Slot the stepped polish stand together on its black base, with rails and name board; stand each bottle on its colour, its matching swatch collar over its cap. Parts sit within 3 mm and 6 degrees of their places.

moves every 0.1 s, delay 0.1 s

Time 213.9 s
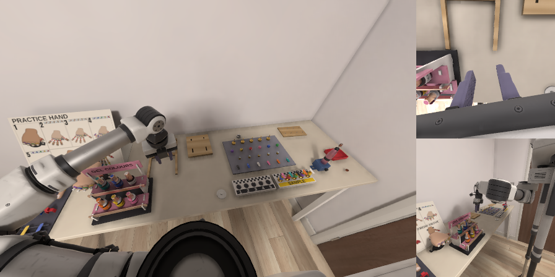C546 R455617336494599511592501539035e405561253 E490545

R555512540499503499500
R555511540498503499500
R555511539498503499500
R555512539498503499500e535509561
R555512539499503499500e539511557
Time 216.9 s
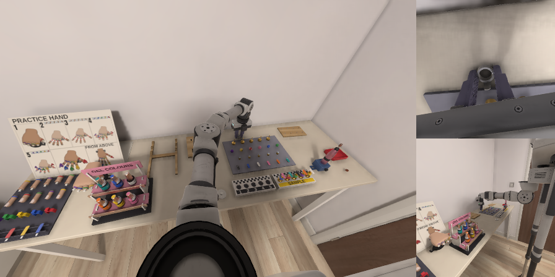C546 R547652407500600500596500528026e496583334 E490545

R500500500500499500495
hold
R500500500500500500500
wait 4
R501500500
hold
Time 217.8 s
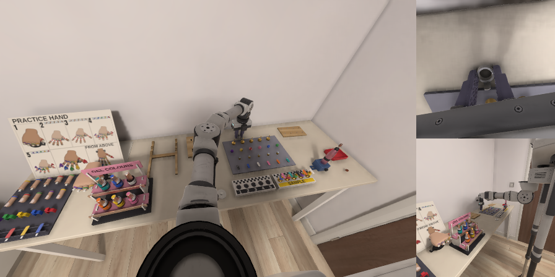C546 R547652407500600500596500529026e496583334 E490545

hold
hold
R498483499
R495466497
R483454489
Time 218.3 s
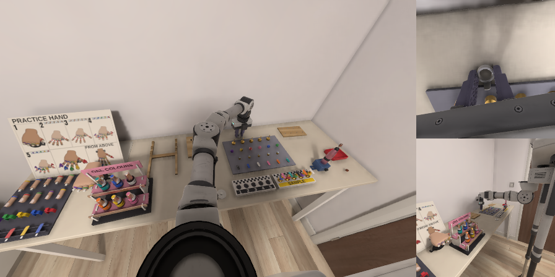C546 R547648407500600500596500529026e496582333 E490545

R470455479
R457464471
R450475465499501499500
R447483463
R446484462
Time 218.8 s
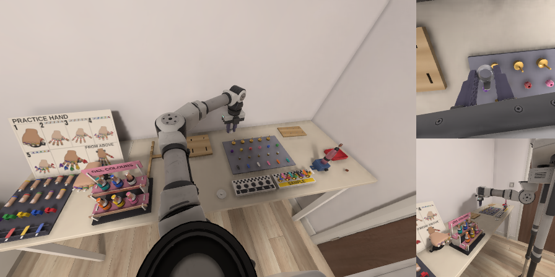C546 R528630394500600501596500528026e469570330 E490545

R446484462
R446484462e445493466
R446484462499501500500
R446483462
R445483462
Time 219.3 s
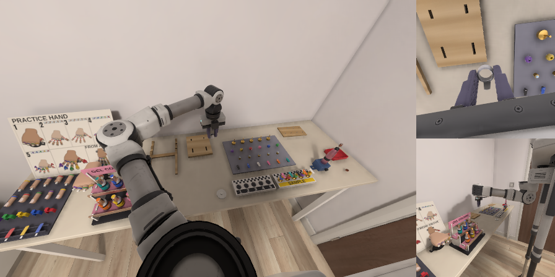C546 R500621375500600501596500527026e438565314 E490545

R445484462
R446484463499501499500
R446484463
R445484463499501500500
R445484462
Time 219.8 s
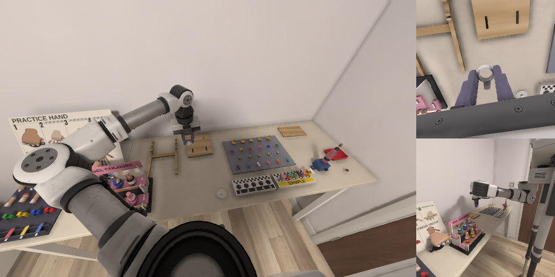C546 R472613356501600501597499526026e417561289 E490545

R446484462
R446484463
R446484463
R446484463500501500500
R446484463
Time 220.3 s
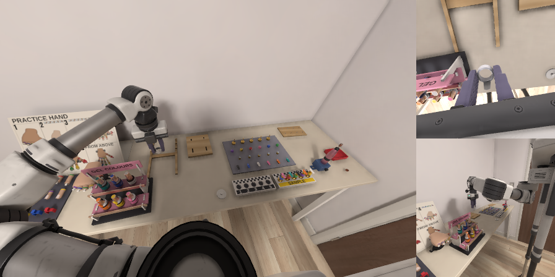C546 R444605336500600500597500525026e406560259 E490545

R446487463
R450501465
R456516470499501501500
R473528481
R488530492
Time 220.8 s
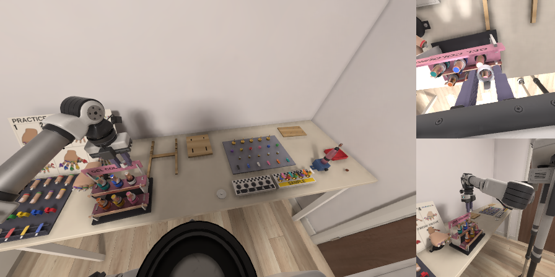C546 R419605319500600500597500524026e405564234 E490545

R498521498
hold
hold
hold
R501506501500498500500
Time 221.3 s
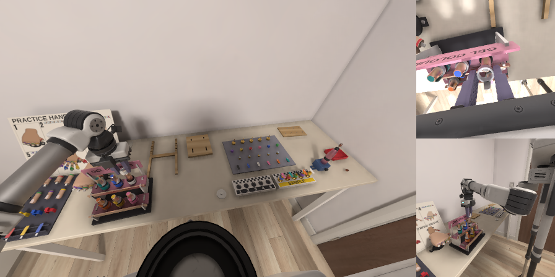C546 R418612318500600500597500524026e405568230 E490545

R501513500500497500500
R501517500
R500516499
R500515500
R500515500
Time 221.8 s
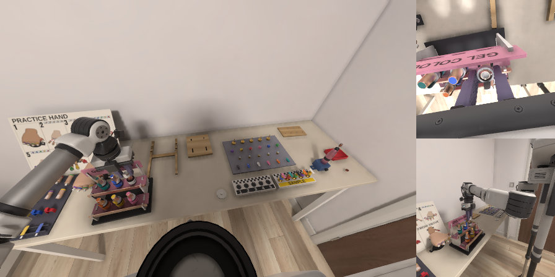C546 R418619318500600500596500526026e404571230 E490545

R500514500
R500513499
R500509500
hold
hold
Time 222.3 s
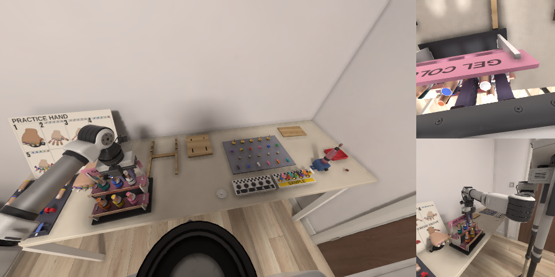C546 R418625318500600500596500526026e404574230 E490545

hold
R500501500500500500510
R500501500500500500509
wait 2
R500500500
hold
R500489500
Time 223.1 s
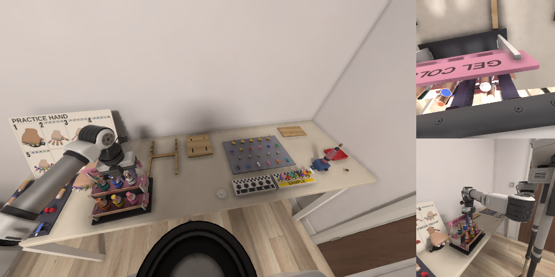C546 R418625318500600500596500526035e404574230 E490545

R499472500e500490502
R498453498500500500518
R497440494
R493443481500500500540e507465484
R485458462500500500540e512473464
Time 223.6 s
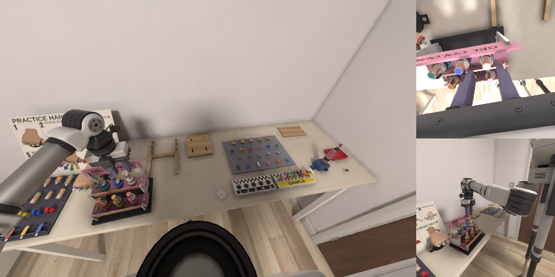C546 R417608317500600500596500526035e405567230 E490545

R481476453500500500540e516481452
R483490457500500500540
R489498471500500500540
R495501486500500499540
R498501497500500500540
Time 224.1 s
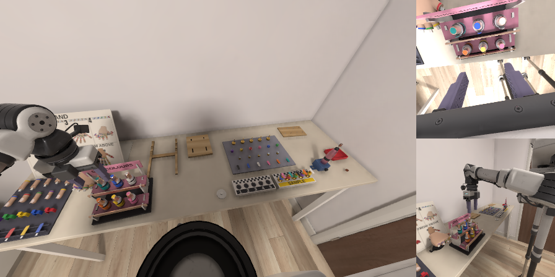C546 R410596298499600500597501526067e411559211 E490545

R500500500499500500535
hold
R500500500
hold
hold
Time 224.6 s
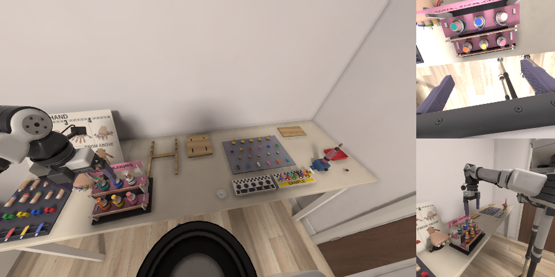C546 R410596297500600500597500526110e411559210 E490545

hold
hold
hold
hold
hold
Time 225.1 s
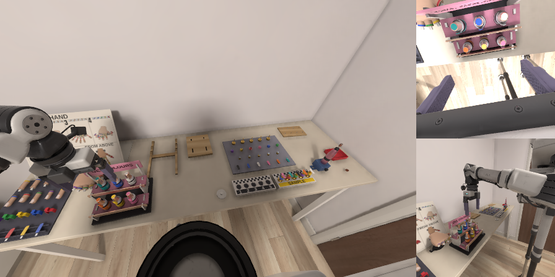C546 R410596297500600500597500526110e411559210 E490545

hold
hold
hold
hold
hold
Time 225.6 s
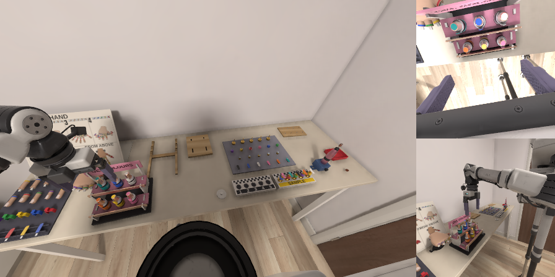C546 R410596297500600500597500526110e411559210 E490545

done
